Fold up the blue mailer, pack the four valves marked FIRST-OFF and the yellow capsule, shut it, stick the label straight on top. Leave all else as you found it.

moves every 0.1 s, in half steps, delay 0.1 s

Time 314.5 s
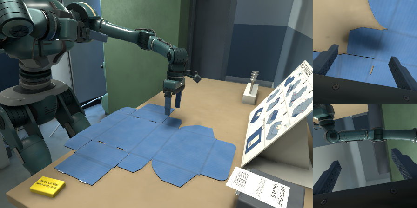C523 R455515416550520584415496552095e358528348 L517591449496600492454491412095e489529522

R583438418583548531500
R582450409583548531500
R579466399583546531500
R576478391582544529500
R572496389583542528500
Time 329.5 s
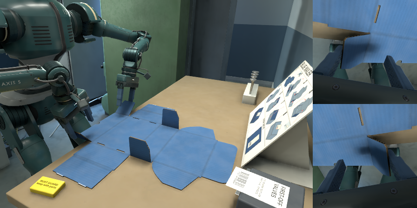C523 R438592413515594531457534416071e370536351 L465592468484594470457466416072e480533559

R512480519519500488500 L490480480479500508500
R512484523513500494488 L487486475487500506488
R515492528 L485494472493500504500
R517502532 L485502469
R519510535 L483508466
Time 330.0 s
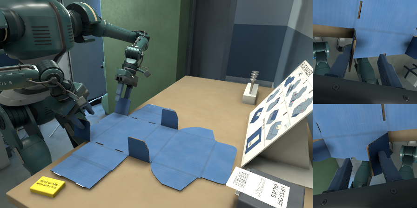C523 R441587419522587544461550423050e367536351 L462588462477587455460450423050e479533562

R519514538502500499500 L481516462
R518522536505500497500 L480524463497500502500
R516528533507500496500 L483530468493500504500
R512532523508502495500 L488532477489500505500
R508530516511502495500 L492532484489500505500
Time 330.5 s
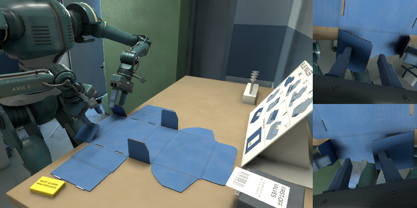C523 R446592428524585547462552424050e375542354 L457592453476585453461447424050e481539553

R505528508508500495500 L496528490
R503520505 L497522495
R501512502500500500500 L499514498
R501508502 L500508500
R499490498496500505500 L501492502504500500500e507488496
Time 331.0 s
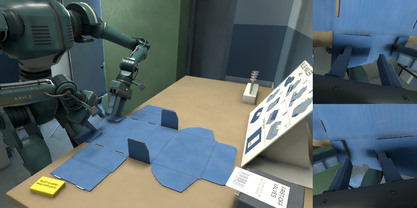C523 R447596430527582551463557427049e374545355 L456597451475582449462443427049e479542553

R496472493490500506500 L504472507510500496500
R492460484482500509500 L509458515518500491500
R487460475473500514500 L514458527527500486500
R483470466467500518500 L517470534534500483500
R479482459462500522500 L521480541539500480500
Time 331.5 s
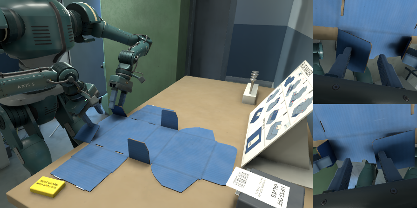C523 R445590427520589540459545420050e378540354 L458590454480589460459455420050e482537550

R476496454457500522500 L524492546543500478500
R481502451459500521540e544474506 L524502546539498476484
R520504450472500515500e543478509 L512510535519496462500e509484473
R567504449486500508500e544486515 L501512521498496447500e504500483
R590508449492500505500e548492520 L493510511485498438500
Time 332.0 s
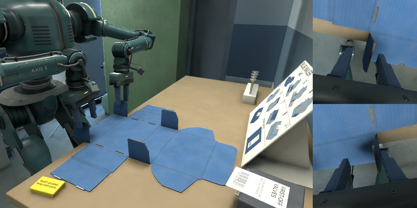C523 R443588415504600508455509411062e389534355 L463589465503599489455492411041e487531542

R592516450493500504500 L492508510482498441500
R584530453492500503500 L493502504487500461500
R571538458492500503500
R544528475 L500498500499500498500
R518512491 L500500500
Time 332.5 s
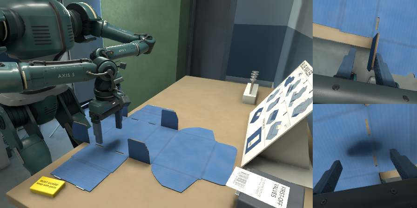C523 R465593402500600501454501411090e401534362 L462591467541589479454500411034e486536537

L500500500
hold
hold
hold
R497520480500498500500 L499506491
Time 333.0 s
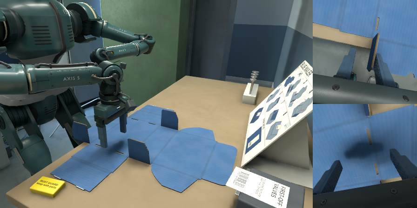C523 R467595401500600500454500411090e402534363 L462591467540589479455500411034e486536537

R497538464 L501514483
R495544470 L501518478500498500500
R501536490 L502516480
R500534500 L502510487
R501530502
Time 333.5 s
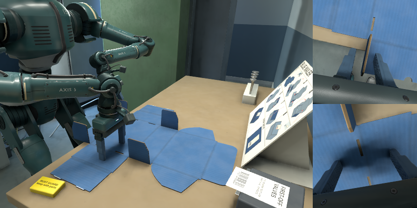C523 R467603396500600500455500411090e400537362 L462594463541589480456500410034e486538534

R500530500
hold
L502502499500500500466
hold
R500530500
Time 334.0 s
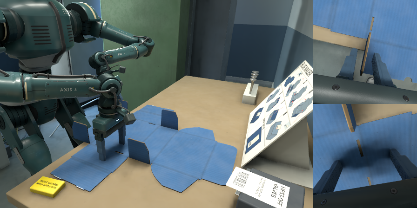C523 R467603396500600499455499411090e400538363 L462594463541589479455500410024e486538533

L503500498
hold
hold
hold
hold
L511496498509498515500
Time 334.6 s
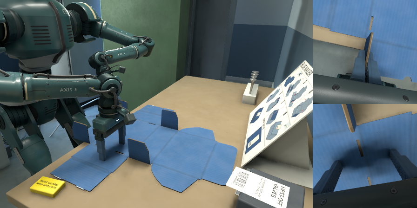C523 R467603396500600499455499411090e400538363 L461594462541589479455499411002e486538533

L517492494517498532500
L521490492523498540500
L522492491522498543500
L524496490523498545500e508478490
L526500489523498545500
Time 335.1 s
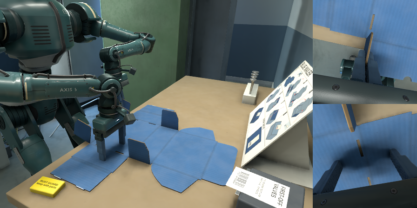C523 R467603396500600499455499411090e401538363 L464592461516598492455500411002e487534534

L528506488523498545500
L529514487522498543500
L532522483517498534500
L533532482512498523500
L536540482507498515500
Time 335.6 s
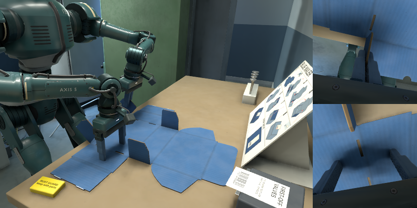C523 R467603396500600499455499411090e401538363 L469590458477597511455500411002e488532527

L534544483504498507500
L532548483501498502500
L528550485
L520542490
hold
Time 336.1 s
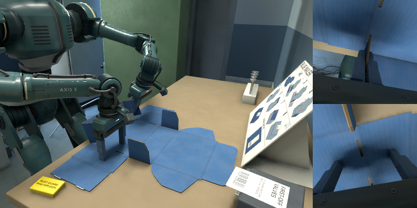C523 R467603396500600499455499411090e401538363 L477595454468594516455500411003e487535519

L502522496
L501520497
L501520497
R498530501 L506528494
R498530501501498497500 L513534490
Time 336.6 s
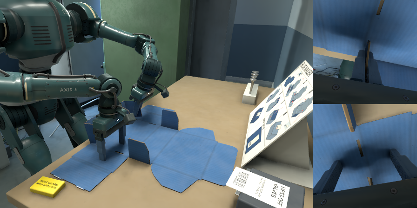C523 R467603396500600499455499411090e401538363 L478597454469594515455500411003e487535519

R498530501498498489500e487504494 L513536490
R498530501493498481500 L509532492
R498530501490498476500
R500532500489498474500
R500532500489498474500
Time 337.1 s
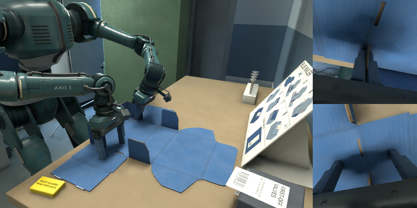C523 R467603396512599493455499411090e397537360 L480600452469594516455500411002e486536517

R500532500490498476500
R500532500490498476500 L499508498
R500532500491498478500 L499502498499500498523
R500534500494498487500
L502502496
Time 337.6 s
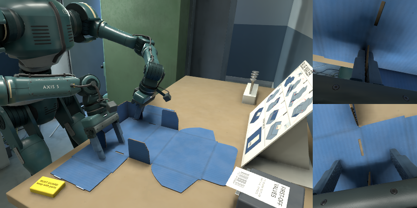C523 R467602396534592482455499411090e391539358 L480600452469594515454499411008e486536517

R496536500501500497500
L505492497500498500509
L518452491
L538412481499500498500
L564406467499500494500e510444468
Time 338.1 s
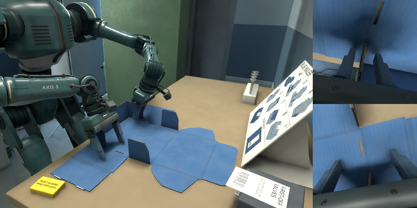C523 R467602396535592482455500411090e391539358 L481596452470594515455500411034e487535517

L587426458497500492500e504446453
L601452451496500490500e495456435
R496534500 L609474449495500489500
L603508453495500489500
L583538460495500489500
